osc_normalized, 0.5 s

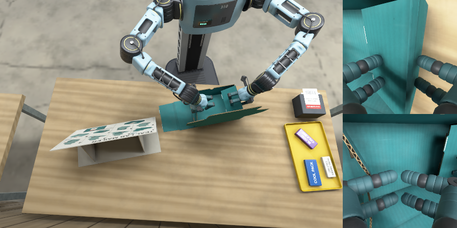R 495 -106 852, 1 45 -89, 0 89 45, 3, tips 19 -10 109, 19 9 109, -19 9 109, -19 -10 109. L 495 58 837, 0 -35 -94, 0 94 -35, 42, tips 19 29 113, 19 -29 113, -19 -30 114, -19 29 113. Base. Camera 839 -349 1857, -32 6 -95, 19 98 0

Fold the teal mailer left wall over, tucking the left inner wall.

[0.005, 0.114, -0.002, 0.000, 0.000, 0.000, 0.88, 0.000, 0.000, 0.000, 0.000, 0.000, 0.000, 0.000, 0.000, 0.000, 0.000, 0.000, 0.000, 0.003, 0.022, -0.186, 0.166, 0.008, 0.003, 0.43, 0.000, -0.025, -0.008, 0.000, 0.035, -0.015, 0.000, 0.038, -0.011, 0.000, -0.039, -0.014, 0.000, 0.000, 0.000]
